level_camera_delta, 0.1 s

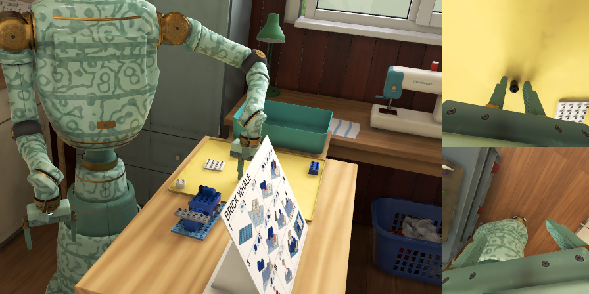R -428 866 1126, 0 100 0, -92 0 -39, 110. L 136 757 1377, 0 100 0, -91 0 41, 29. Base. Camera 1579, 3 43 90, 100 -7 0

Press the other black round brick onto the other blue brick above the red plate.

L500500500500500500471 B500500500
